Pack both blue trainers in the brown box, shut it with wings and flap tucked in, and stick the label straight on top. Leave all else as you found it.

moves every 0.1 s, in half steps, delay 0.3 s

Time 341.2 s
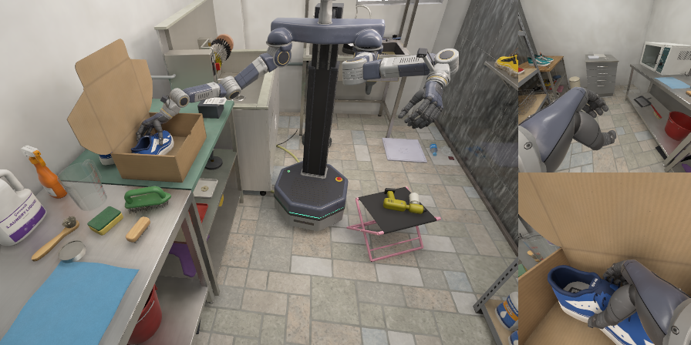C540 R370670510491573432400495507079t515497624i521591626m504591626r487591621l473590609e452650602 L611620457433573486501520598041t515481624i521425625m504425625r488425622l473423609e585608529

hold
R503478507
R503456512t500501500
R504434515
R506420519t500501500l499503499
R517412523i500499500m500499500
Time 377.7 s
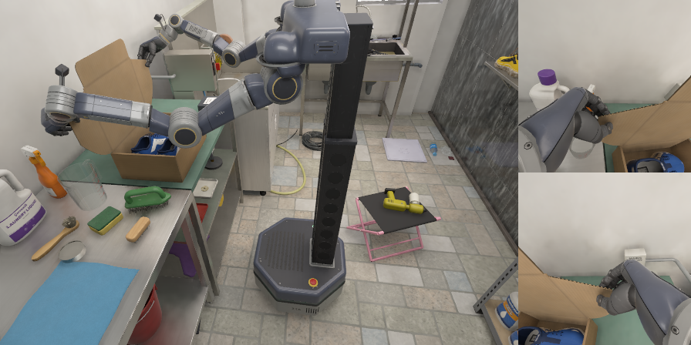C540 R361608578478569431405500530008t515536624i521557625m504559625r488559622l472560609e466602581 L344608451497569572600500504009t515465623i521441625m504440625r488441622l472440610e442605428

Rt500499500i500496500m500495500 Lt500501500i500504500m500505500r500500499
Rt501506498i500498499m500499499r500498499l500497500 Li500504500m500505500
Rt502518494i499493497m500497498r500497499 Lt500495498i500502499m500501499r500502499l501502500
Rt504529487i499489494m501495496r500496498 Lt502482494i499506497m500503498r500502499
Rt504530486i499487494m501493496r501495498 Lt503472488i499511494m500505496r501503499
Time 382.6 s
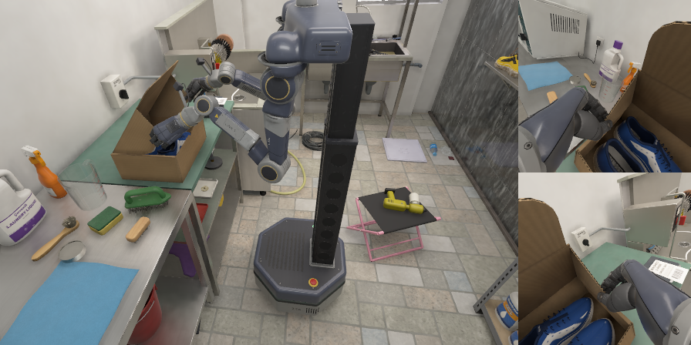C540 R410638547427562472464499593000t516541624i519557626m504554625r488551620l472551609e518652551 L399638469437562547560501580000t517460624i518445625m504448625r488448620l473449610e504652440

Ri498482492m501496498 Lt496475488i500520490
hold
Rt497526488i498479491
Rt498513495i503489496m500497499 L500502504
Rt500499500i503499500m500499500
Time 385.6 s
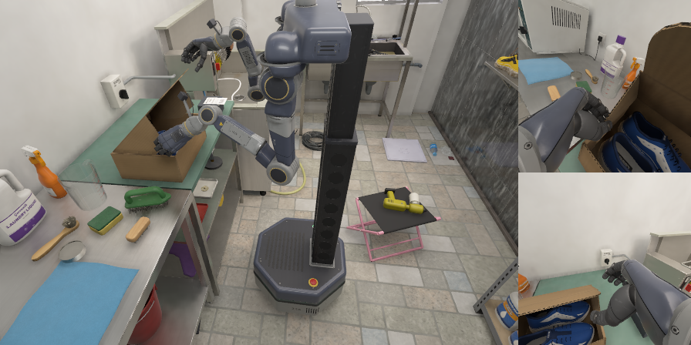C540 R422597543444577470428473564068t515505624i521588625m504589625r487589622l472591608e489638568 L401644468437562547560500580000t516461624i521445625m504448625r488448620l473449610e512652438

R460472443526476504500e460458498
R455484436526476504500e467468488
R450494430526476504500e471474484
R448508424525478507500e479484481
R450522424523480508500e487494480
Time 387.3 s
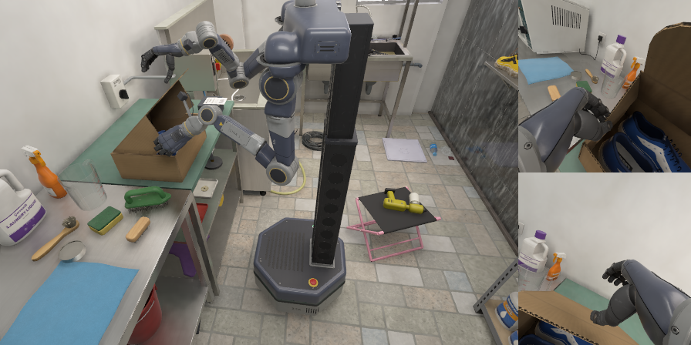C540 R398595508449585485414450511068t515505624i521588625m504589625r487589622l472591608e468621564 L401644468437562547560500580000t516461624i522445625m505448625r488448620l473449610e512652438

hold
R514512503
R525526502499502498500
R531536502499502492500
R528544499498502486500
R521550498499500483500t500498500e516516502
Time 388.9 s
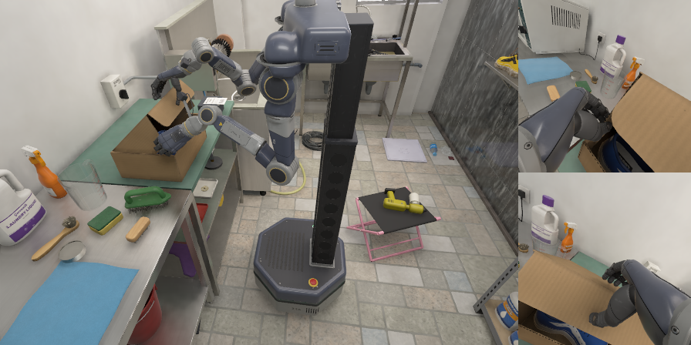C540 R401621509473595483404475513068t516503624i521585625m504587625r487586622l472588609e476629564 L400644469437561547560500580000t514462624i521446625m505448625r488448620l473449610e512652438

R490508502504500531500m500501500e542530506
R492506501504500524500e535522505 Lt495475489
R494504502502500519500e529518501
R496504502501500513500
hold
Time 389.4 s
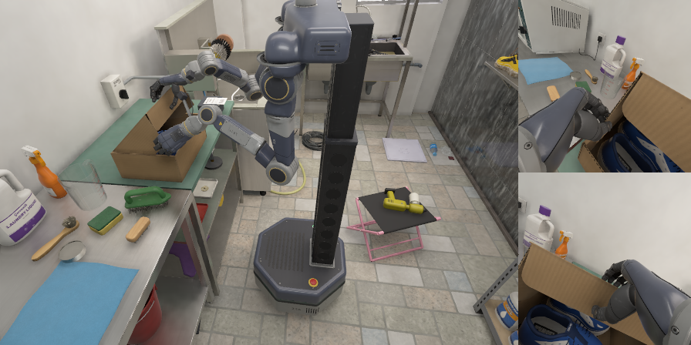C540 R397624510454588485411456512055t516514624i521583625m504586625r487582622l472584609e485636565 L400644469437561547560500580000t514462624i521446625m505448625r488448620l473449610e512652438

hold
Li499522488
hold
hold
hold
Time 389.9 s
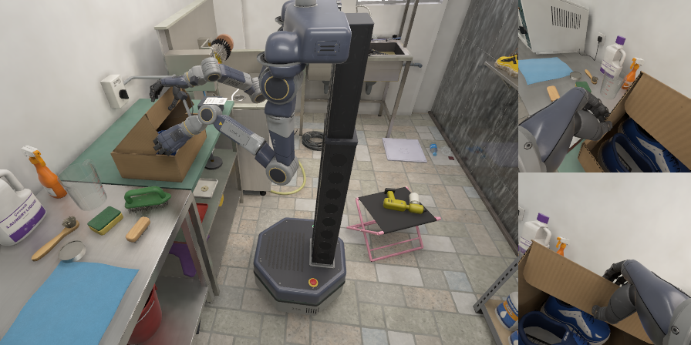C540 R397624510447583486415448511056t516514624i521583625m504587625r487582622l472584609e489639565 L400644469437561547560500580000t515461624i520446625m505448625r488448620l473449610e511652438

hold
hold
hold
hold
hold
hold
hold
hold
hold
hold
hold
hold
hold
hold
hold
hold
hold
Lt495476489i500523488
hold
hold
hold
hold
hold
hold
Lm499502499
hold
hold
hold
hold
hold
hold
hold
hold
hold
hold
hold
hold
hold
hold
Lm501501500
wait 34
Li499522489m499500500
hold
hold
hold
hold
hold
hold
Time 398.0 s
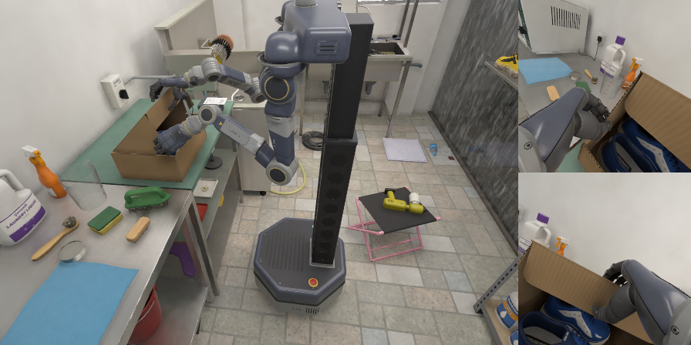C540 R396624510447583486415448511055t516515624i521583625m504587625r487582622l472584609e489639565 L400643469437561548560500580000t515461624i518445625m504448625r488448620l473449610e511652438

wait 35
Lt497482493i499517492
Lt498494498i500506498
Lt500501500i501499500m500499500r500499500l500499500
Lt500502500i502498500m500498500r500497500l500497500
Rt500506499i500497500m500496500r500497500l500497500 Lt499503500i501497500m500496500r500496500l500496500
Lt499504500i500497500m500495500r500495500l500495500
Rt500506500i500497500r500497500l500497500 L502502499t500506500i500495500m500492500r500493501l500490500
Rt499505500i500497500m500498500r500499500l500498500 Lt500504500r499494501l500494500
Li500498500r499495501l500494500
Rr500499500 Ll500496500
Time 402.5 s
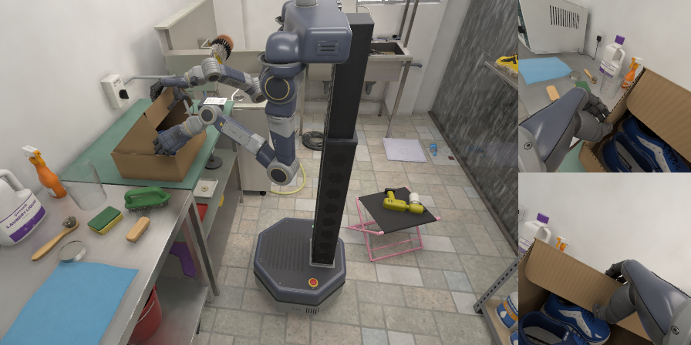C540 R397624510447583486415448511050t516517624i521581625m504584625r487581622l473582609e489639565 L401644469437561548561500579009t515465624i520440625m504443625r488444620l473444610e512652438

L504498498t500504500i501497500m500496500r500495500l500493500
L515488489t500505500i501495500m500495500r500494500l500493500
L528474479
L540458466
R501502502t500507499i500497500m500498500l500499500 L546450450t500495500i500505500m500504500r500504500l500505500
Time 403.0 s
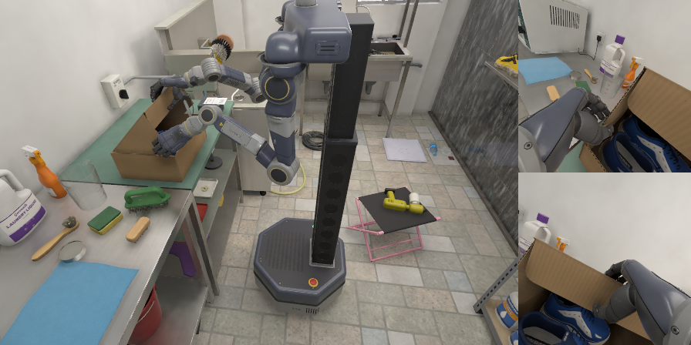C540 R396624510447583486416448511048t516518624i521580625m504582625r487580622l473580609e489639565 L401644468438562548561500579019t515470624i521436625m504436625r487436621l473434610e512652438

R511514500502500504500l500498500 L536446432499502498500i500505500
R522526499501500508500t500505500i500498500 L521446426497508499500i500505500m500505500l500506500
R527536497501502508500t500501500i500499500m500501500r500499500l500501500 L498444449494520496500t500496500i500505500m500505500r500504500l500506500
R530540498501502508500t500499500i500499500r500499500 L479444481491530495500t500496500i500505500m500505500r500504500l500506500
R530544498501500508500t500498500i500501500m500502500r500501500l500503500 L467446505491534493500t500496500i500506500m500505500r500504500l500506500
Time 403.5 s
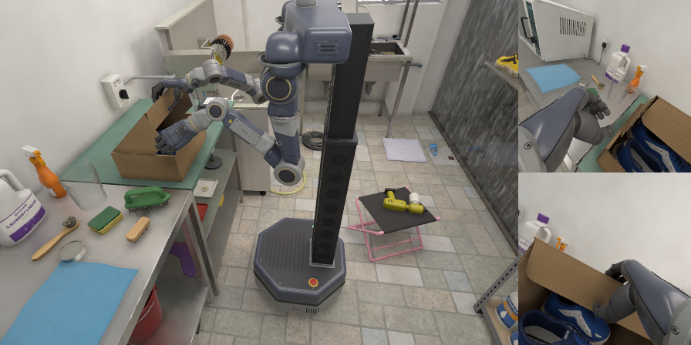C540 R398626510445582486417446511047t516519624i521580625m504582625r487581622l473579609e490640564 L411631455439562549562500578017t515469624i521437625m504437625r487436621l473435610e517652437

R527544497499500509500t500498500i500502500m500503500r500502500l500504500 L466450517489534494500t500496500i500506500m500505500r500504500l500506499
R525542498500500511500 L466452521489536494500t500496500i500506500m500505500r500504500l500506499
R523542499502500510500t499500500i500502500m500503500r500502500l500503500 L466454523491536493500t500496500i500506500m500505500r500504500
R519542498502500510500 L466454521491534493500t500496500m500505500r500505500l500502500e402456485
R517540499501502513500t499501500i499501500m500502500r500501500l500502500 L467458520491530493500t500496500r500505500e415454484
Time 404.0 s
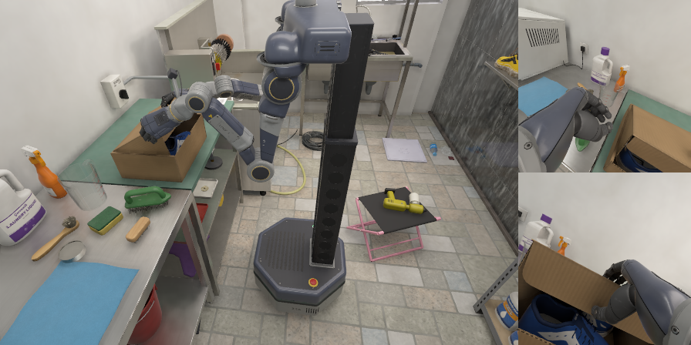C540 R405636509438577487422439511057t516513624i522583625m504585625r487584622l473583609e509649559 L404618453458569558582502557004t515463624i521445626m504444625r487442621l472444609e493650440

R515538500500502511500 L475466517491524495500t500496499i499504499r500504500
R513536501501500506500t499496500i499504500m500505500r500503500l500505500 L484476513495518498500t501487495i499508497m501504498
R512522502498500496500t499490500i499508500m500509500r500507499l500506499 L492486506t502482493i499510496m501505498
R509510501497500484500t499489500i499508500m500509500r500507499 L499496503500502500500t502485494i499509496m501504498
R509500501496500476500t499491499i500504500m500502500l500504499 Lt501493498i499505498m500501499
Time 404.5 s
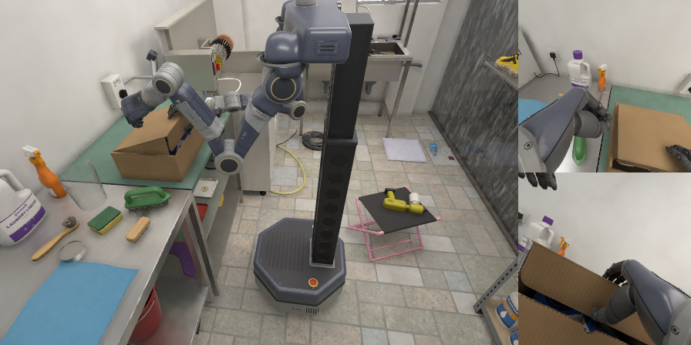C540 R409646508430571488428431510063t516510625i521587625m504589625r487588622l473586609e530652545 L397607458479576561595500532000t515459624i521449626m504450625r487448621l472447609e468639437

R511496500496500469500t499495499i501499500m500496500e433500561 Lt501499500i499502499m500500499
R511498500496500469500t500505500i501497500m500499500r500499501l499503499e426494562 Lt500499499
R510502498498500475500t500509501i500496501m500498500r500498501e443492544 Lm500501500
R512510497t500506501i500498501m500499500l499502499e480496515 Li500503499
R514518498t500498500i500501500m500499500r500500501l499505498
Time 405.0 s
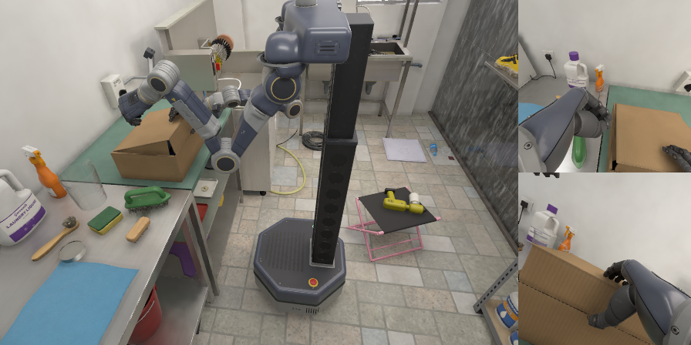C540 R411648508445582487416446512082t515498624i521594625m504596625r488596621l473592608e525652549 L396607459481577561596500529000t514458624i521448626m504450625r487449621l472447609e466637437

R514524498t500492500i500504500r500501500l499507497
R512528497499500503500r500501500
R508534499501500506500m500499500l500504498
R504538500501500508500
R505538502501500508500
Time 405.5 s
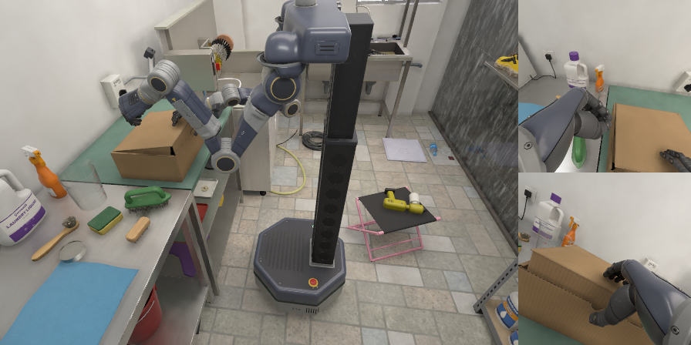C540 R414653507452586486413453512082t515500625i521596626m504598625r488598622l472594607e523652551 L396607459481577561596500530000t514458623i522449626m504450625r487449621l472447609e466637437

R505534502501500506500m500498501
R504520500500500504500 Lt501497499
R503508501m500497501 L503498501
Rm500496500
hold
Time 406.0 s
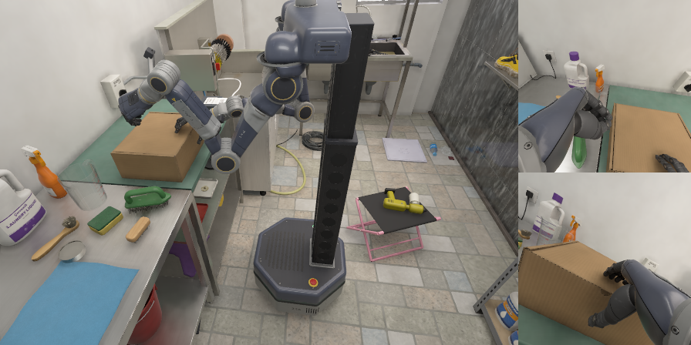C540 R415662507446583486416447512086t515497625i521597626m504599625r488598622l473594607e537651538 L396607458481577561596500530000t514458623i522449626m504450625r487449621l472447609e466637437

Rm500496500
hold
Rm499495500
L501500502
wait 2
Rm500495500
hold
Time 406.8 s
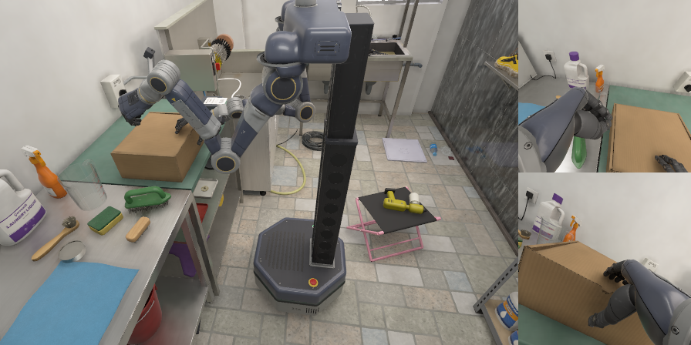C540 R415662507446583486416447512085t515497625i521597626m504598625r488598622l473594607e538651536 L396607459481577561596500530000t515458623i522449626m504450625r487449621l472447609e466637437

R505490502
R508470503
R512444502m500499500
R514424503m500503500
R520418516501500502500t500507500i500493500m500491500r500492500l499491502
R527420532502500504500t500511500i500490500m500488500r500488500l499487502
R534438553502502506500i500490500m500488500r500489500l499487501 Lt501496500i499503499
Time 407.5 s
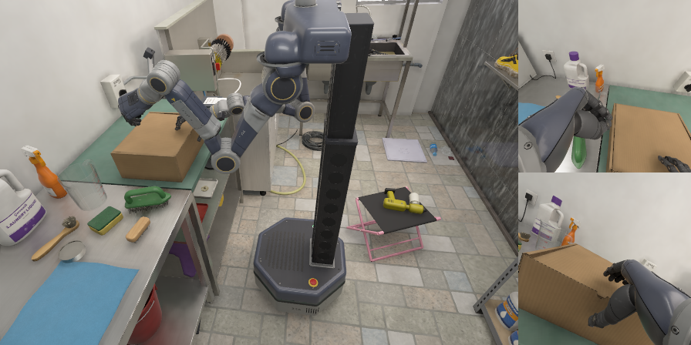C540 R416656507446583486416447512083t515497625i521597626m504593625r488598622l473594607e537651538 L396607459481577561596500530000t515458623i522449626m504450625r487449621l472447609e466637437

R540466579504502509500t500509500i500490500m500488500r500488500l500493499
R543490595505504511500t500510500i500490500m500488500r500488500l500492499
R541502602507504512500t500509500i500490500m500488500r500488500l500496500 Lt501497499i500503499
R540510605508504514500t500509500i500488500m500495500r500489500l500495500 Lt500498499
R539516605507506512500t500510500i500494500m500496500r500495500l500496500
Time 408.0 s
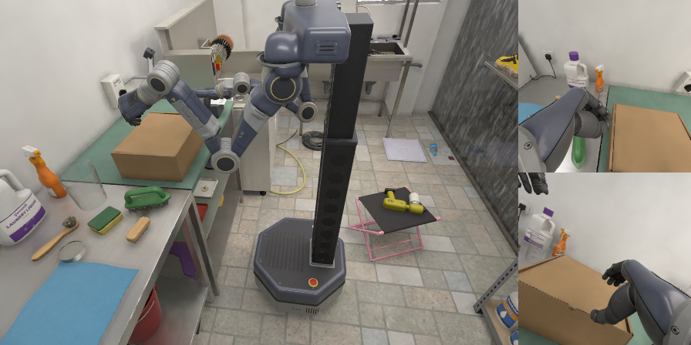C540 R423639519442581488418443512060t515508625i521585626m504580625r488584622l473579609e542650532 L396607459481577561596500530000t515458624i521448626m504450625r487449621l472447609e466637437

R538518604507506512500t500505500i500493500r500496500
R539516601506504513500t500505500 Lt501497499
R538516599506506513500t500503499i500495499e535488531
R537516597506506513500i500499500e526490526
R536518595507506510500t500502500e516492517
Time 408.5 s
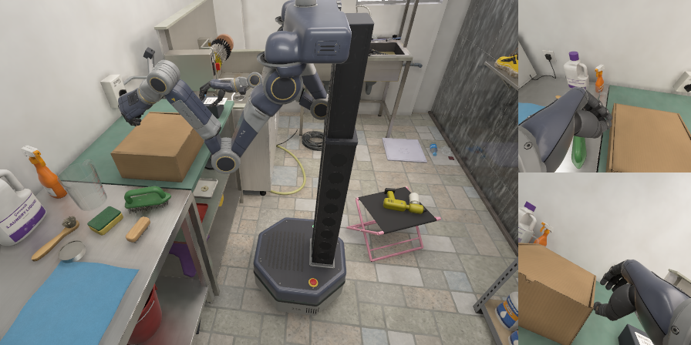C540 R433641547433574495426433511033t515522625i521571626m504569625r488570622l473572609e559643529 L396607459481577561596500530000t514458624i521448626m504450625r487449621l472447609e466637437

R537516597507506512500i500501500e497500499
R539514601506506515500
R540510603506506515500
R539506601506504515500
R539502596506504515500
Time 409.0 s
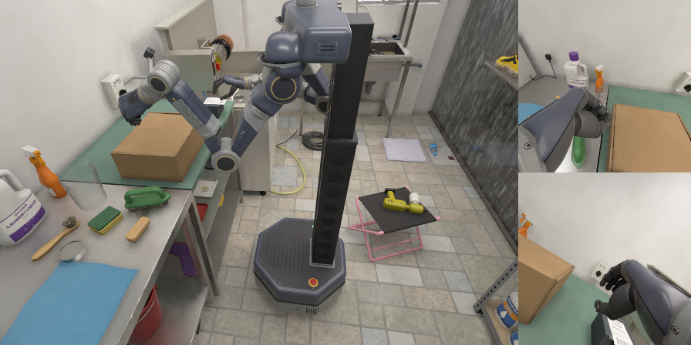C540 R443645574425566502434425510028t515525624i521568626m504568625r488569622l473571609e564641534 L396607459481577561596500530000t515458624i521448626m504450625r487449621l472447609e466637437

R537500586508506514500
R528498566507504510500
R521496543503502507500e462512512
R510496519
R504498505
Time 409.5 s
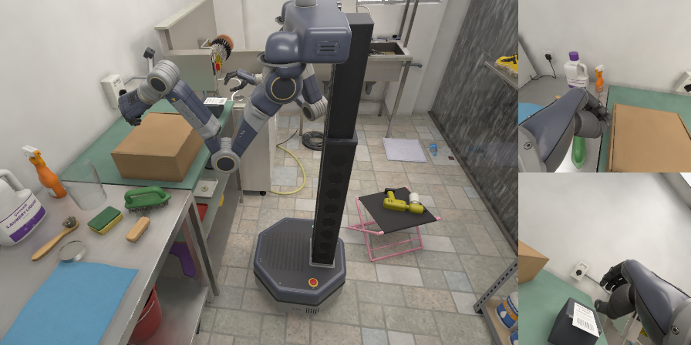C540 R452647601417554510446416507028t515526625i521568625m504568625r488569622l473571609e549648532 L396607459481577561596500530000t515458624i521448626m504450625r487449621l472447609e466637437

hold
hold
hold
hold
hold
R501500497
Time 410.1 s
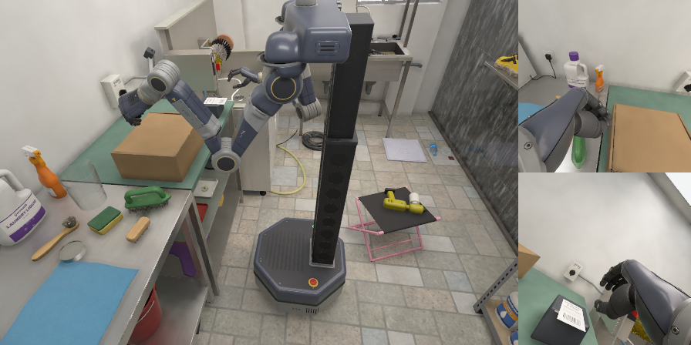C540 R455646607415551511449414507028t515526625i521568625m504568625r488569622l473571609e544649534 L396607459481577561596500530000t515458624i521448626m504450625r487449621l472447609e466637437

hold
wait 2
R502504499e498506501 L502504499e500506500
R502518499e498520501 L502518499e500520500
R502534499e500534500 L502534499e501536502
R502546499e500542500 L502546499e505544502
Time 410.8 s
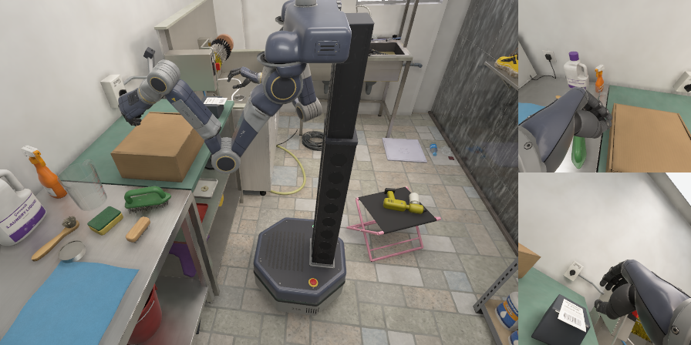C540 R455646607415551511449414507028t515526625i521568625m504568625r488569622l473571609e544649534 L396607459481577561596500530000t515458624i521448626m504450625r487449621l472447609e466637437

R502550499e500542500 L502550499e509548501
R502544499e500540500 L504546498e506544499
R502538499e500540500 L504538498e500540500
R502536499e498540501 L502536499e497538499
R502536499e498540501 L502536499e496538500
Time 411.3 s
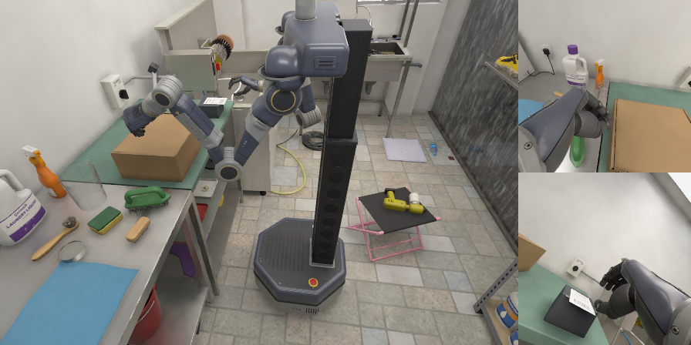C540 R455658607415551511449414507028t515526625i521568625m504568625r488569622l473571609e544658534 L396618459481577561596500530000t515458624i521448626m504450625r487449621l472447609e467647437

R502528499e498542501 L502528499e489534500
R502512499e498526501 L502512499e489518500
hold
hold
hold
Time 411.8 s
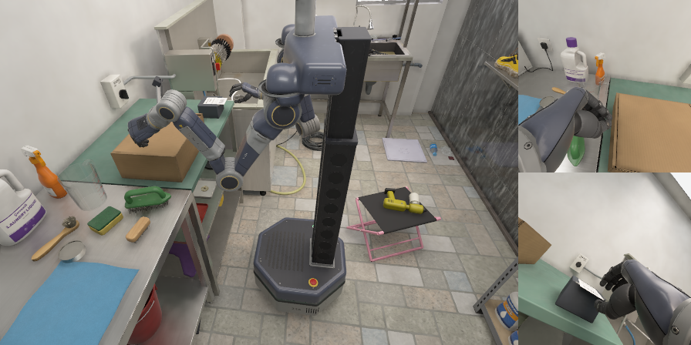C540 R455667607415552511449414507028t515526625i521568625m504568625r488569622l473571609e544669534 L396627459481577561596500530000t515458624i521448626m504450625r487449621l472447609e466657437

hold
R489510500
R476516499
R467516499
R463514500t500504500i500496500m500496500r500496500l500496500
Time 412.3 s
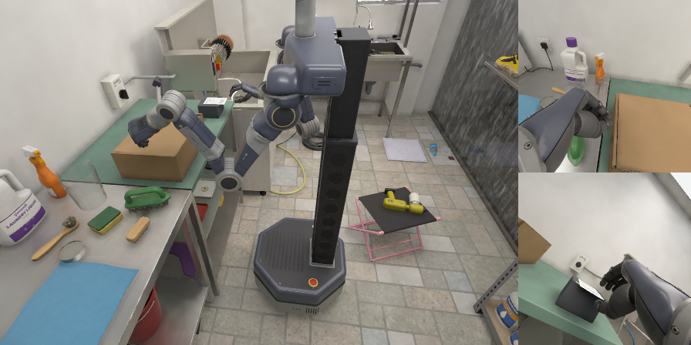C540 R454667607415551511449414507028t515526625i521568625m504568625r488569622l473571609e544670534 L396627459481577561596500530000t515458624i521448626m504450625r487449621l472447609e466658437

R467508503t500505499i500498500m500499500
R471502504t500503500i500497500m500497500l500497500
R475500502t500504499
R477498503t500507498i500496499m500498499l500499500
R487500501t500499500i500499500m500499500
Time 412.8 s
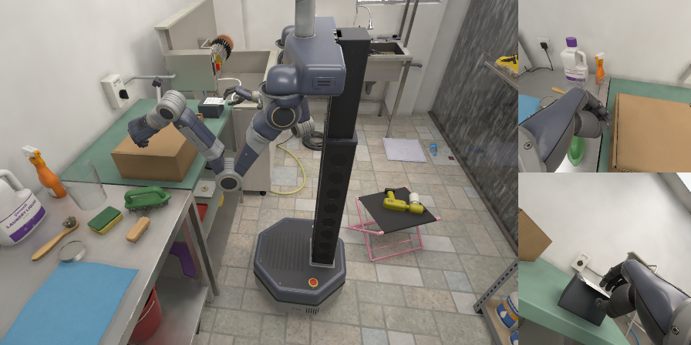C540 R445671607415551511449414507022t515529624i521566625m504566625r488566622l473568609e538671536 L396627459481577561596500530000t515458624i521448626m504450625r487449621l472447609e466658437

Rt500497501
hold
Rt500502500i500496500m500496500r500495500l500496500
Rt500505500i500495500m500495500l500495500
Rt500505500i500495500m500495500r500494500l500495500
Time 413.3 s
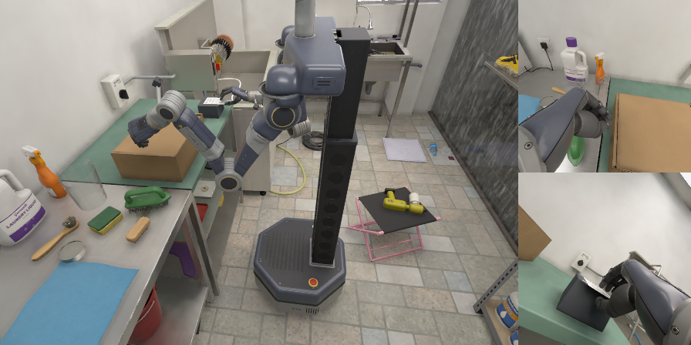C540 R441671608415552511449414507019t515530624i521564625m504564625r488565622l473567609e534672537 L396627459481577561596500530000t515458624i521448626m504450625r487449621l472447609e466658437

Rt500504500i500495500m500495500r500494500l500495500
Rt500504500i500495500m500495500r500495500l500495500
Rt500505500i500494500m500495500r500494500l500495500
Ri500494500m500494500r500494500l500495500
Rt500505500i500499500m500500499l500495500
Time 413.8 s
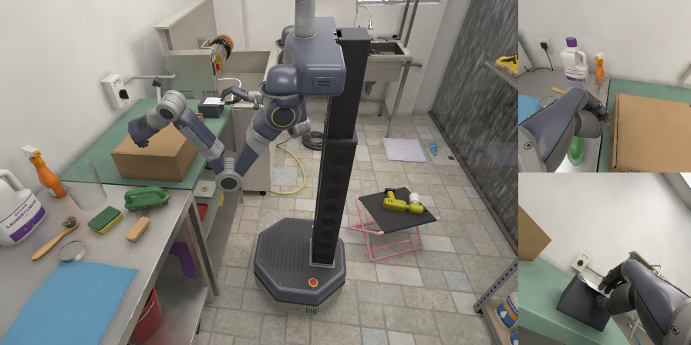C540 R441671608415551511449414507008t515535624i521558626m504558625r488557622l473560609e534672537 L396627459481577561596500530000t515458624i521448626m504450625r487449621l472447609e466658437

Rt500503499i500497499m500498499r500495499l500494500
Rt501508497i500495498m500497498r500498499
Rt501511495i499492497m501496498r500497499
Rt501512496
R503502501499500498500t501510496r501497499
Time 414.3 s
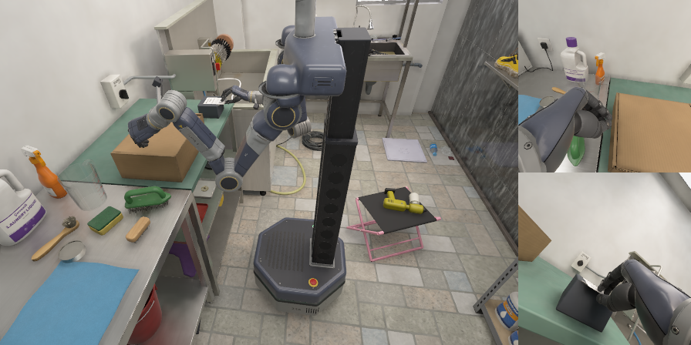C540 R441670608415551511449414507002t515538625i521555626m504555626r487552623l473552609e534672537 L396627459481577561596500530000t515458624i521448626m504450625r487449621l472447609e466658437

Rt501509497r501496498
hold
hold
R513496499
R525484498
R541468495
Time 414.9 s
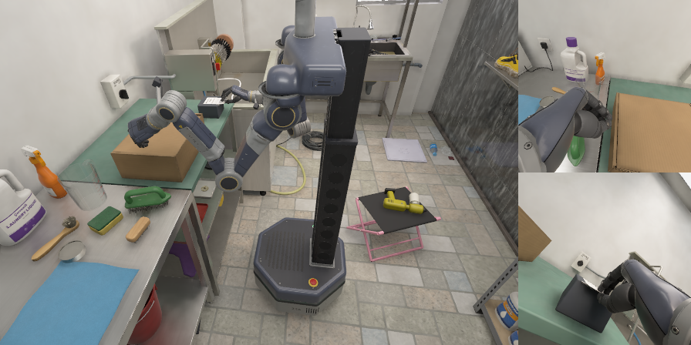C540 R441670608415551511449414506000t515540624i521554626m505554625r487552622l473550609e534672537 L396627459481577561596500530000t515458624i521448626m504450625r487449621l472447609e466658437

R556452493
R551444491
R544442492
R538434486
R529428477e524494496
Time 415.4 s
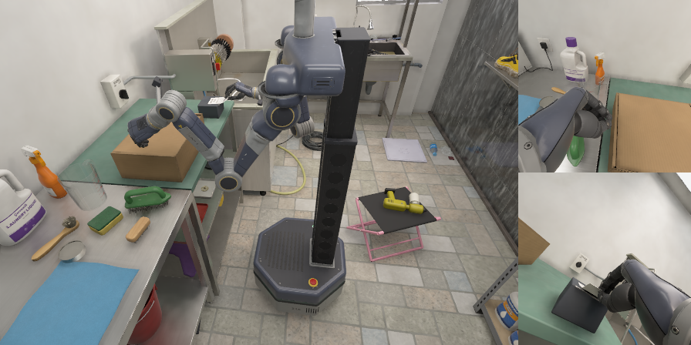C540 R448664607415552511449415507000t515541623i520553625m505553624r488548621l473550609e539671535 L396627459481577561596500530000t515458624i521448626m504450625r487449621l472447609e466658437

R506428454
R479436431
R461448419
R450460415
R446468414
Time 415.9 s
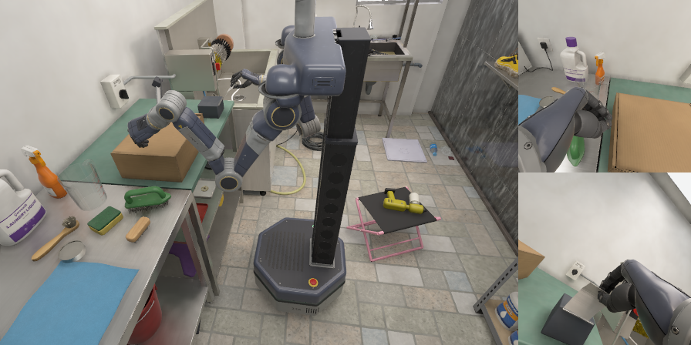C540 R456646601416552511448415507000t515541623i520553625m505553624r488548621l473550609e546669534 L396627459481577561596500530000t515458624i521448626m504450625r487449621l472447609e466658437

R444474415
R443478418
R444480420
R443484422
R444488426
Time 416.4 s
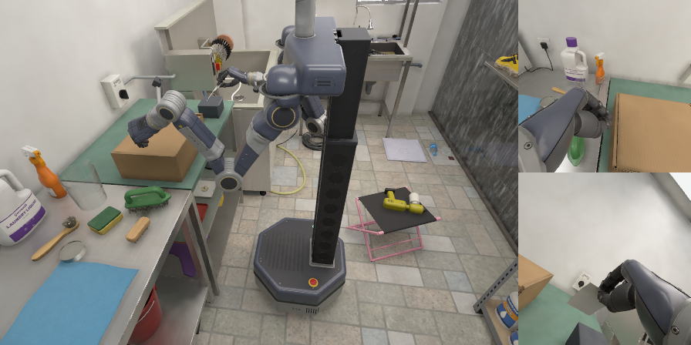C540 R442636578415552511448415507000t515541623i520553625m505553624r488548621l473550609e557666535 L396627459481577561596500530000t515458624i521448626m504450625r487449621l472447609e466658437

R445490428 L497500508500504500500
R443492427i500494497m499499500r500501500 L489504520498510501500
R439494424 L478510535498518501500
R436496421 L466514552498526501500
R433498420 L457518566496532500500
